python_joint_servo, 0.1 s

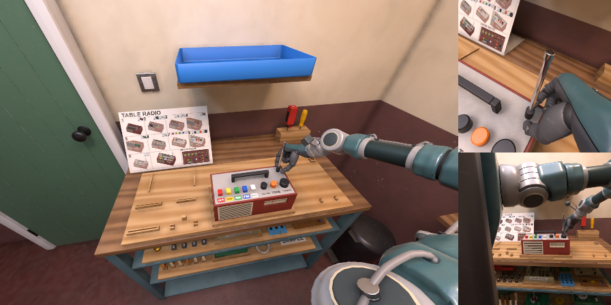R joints 54 103 -75 99 124 -32 -4, 436 -467 156, 7 42 -90, 98 -18 -1, 13, tips 15 27 124, 15 66 125, 6 43 74, -10 41 66, -21 39 60. Torso joints 724. Base. Head -31 40. Camera 124 -50 636, 66 -39 -64, -51 -86 0
arm.servo_j([0.951, 1.789, -1.308, 1.728, 2.166, -0.556, -0.074])
arm.gripper.move(0.013)
arm.move_thumb(0.015, 0.027, 0.124)
arm.move_index(0.015, 0.066, 0.125)
arm.move_middle(0.006, 0.043, 0.074)
arm.move_ring(-0.010, 0.041, 0.066)
arm.move_little(-0.021, 0.039, 0.060)
torso.move(0.724)
base.move(0.000, 0.000, 0.000)
head.move(-0.532, 0.694)

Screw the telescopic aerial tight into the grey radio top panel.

arm.servo_j([1.044, 1.687, -1.334, 1.545, 2.351, -0.837, -0.487])
arm.move_thumb(0.014, 0.027, 0.124)
arm.move_middle(0.006, 0.043, 0.073)
arm.move_ring(-0.010, 0.041, 0.065)
